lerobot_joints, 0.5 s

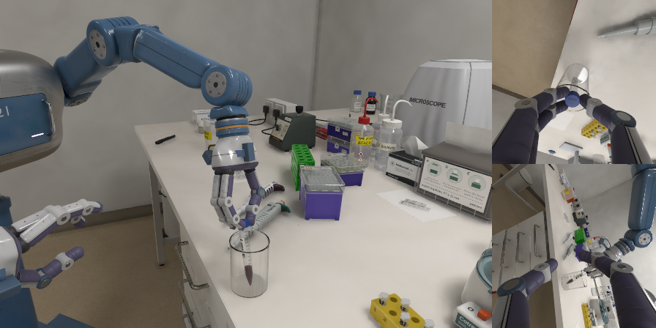R joints 129 36 92 53 -77 -124, 549 -198 1054, 11 98 -18, 34 13 93, 50, tips 0 -33 146, 12 14 147, -12 54 147. L joints 119 -19 47 22 -55 -107, 729 -12 1022, 23 -25 -94, 42 90 -13, 14, tips 0 16 146, 12 -15 146, -12 -15 146. Torso joints 740. Camera 919 -488 1311, -34 88 -34, 93 36 1
{"right_j1.pos": 128.9, "right_j2.pos": 36.3, "right_j3.pos": 91.9, "right_j4.pos": 52.8, "right_j5.pos": -77.0, "right_j6.pos": -123.9, "right_grip.pos": 40, "right_thumb_x.pos": 0.0, "right_thumb_y.pos": -33.2, "right_thumb_z.pos": 145.8, "right_index_x.pos": 11.5, "right_index_y.pos": 14.4, "right_index_z.pos": 146.5, "right_middle_x.pos": -11.5, "right_middle_y.pos": 53.6, "right_middle_z.pos": 146.9, "left_j1.pos": 119.4, "left_j2.pos": -18.5, "left_j3.pos": 46.6, "left_j4.pos": 22.5, "left_j5.pos": -55.0, "left_j6.pos": -106.8, "left_grip.pos": 11, "left_thumb_x.pos": 0.0, "left_thumb_y.pos": 15.9, "left_thumb_z.pos": 145.7, "left_index_x.pos": 11.5, "left_index_y.pos": -14.6, "left_index_z.pos": 146.5, "left_middle_x.pos": -11.5, "left_middle_y.pos": -15.4, "left_middle_z.pos": 146.2, "t1.pos": 740.3}

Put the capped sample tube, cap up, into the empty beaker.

{"right_j1.pos": 128.9, "right_j2.pos": 36.3, "right_j3.pos": 91.9, "right_j4.pos": 52.8, "right_j5.pos": -77.0, "right_j6.pos": -123.9, "right_grip.pos": 40, "right_thumb_x.pos": 0.0, "right_thumb_y.pos": -32.7, "right_thumb_z.pos": 145.9, "right_index_x.pos": 11.5, "right_index_y.pos": 14.9, "right_index_z.pos": 147.3, "right_middle_x.pos": -11.5, "right_middle_y.pos": 53.5, "right_middle_z.pos": 147.1, "left_j1.pos": 119.4, "left_j2.pos": -18.5, "left_j3.pos": 46.6, "left_j4.pos": 22.4, "left_j5.pos": -54.9, "left_j6.pos": -106.8, "left_grip.pos": 28, "left_thumb_x.pos": 0.0, "left_thumb_y.pos": 26.8, "left_thumb_z.pos": 145.5, "left_index_x.pos": 11.5, "left_index_y.pos": -25.6, "left_index_z.pos": 146.5, "left_middle_x.pos": -11.5, "left_middle_y.pos": -25.3, "left_middle_z.pos": 146.2, "t1.pos": 740.2}
